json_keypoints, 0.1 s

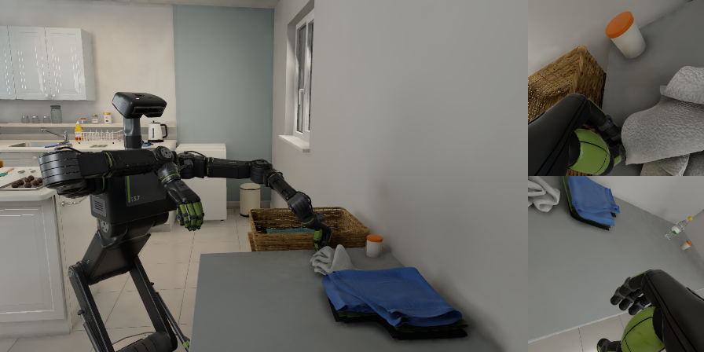R 402 -35 996, 2 0 -100, 99 11 2, 47, tips 15 16 124, 21 78 125, 4 78 125, -13 78 122, -27 80 109. L 587 433 816, 0 0 -100, -27 -96 0, 0, tips 15 -38 124, 21 -50 126, 6 -51 125, -12 -47 122, -28 -49 109. Base. Camera 1294 -693 1369, -65 73 -20, 75 67 1
{"right": {"points": [400.3, -34.5, 1115.7, 368.8, -38.5, 995.2, 435.5, -31.0, 996.2], "thumb": [14.9, 15.8, 124.4], "index": [20.9, 77.7, 125.4], "middle": [3.9, 78.3, 125.1], "ring": [-12.5, 78.1, 121.5], "little": [-27.3, 80.3, 109.1]}, "left": {"points": [587.0, 433.3, 936.4, 584.8, 423.2, 816.4, 590.1, 442.5, 816.3], "thumb": [15.3, -37.8, 124.4], "index": [21.3, -50.4, 125.6], "middle": [5.7, -51.4, 125.4], "ring": [-12.4, -46.7, 121.9], "little": [-27.6, -49.1, 109.2]}, "base": [0.0, 0.0, 0.000]}

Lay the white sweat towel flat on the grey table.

{"right": {"points": [400.5, -34.2, 1115.6, 368.9, -38.3, 995.1, 435.7, -30.8, 996.1]}, "left": {"points": [586.9, 433.7, 937.3, 584.3, 423.8, 817.3, 589.7, 443.1, 817.3], "thumb": [21.0, -78.8, 101.0], "index": [18.6, -27.5, 113.5], "middle": [5.0, -39.2, 118.6], "ring": [-12.4, -47.5, 121.1], "little": [-28.0, -48.7, 109.2]}}
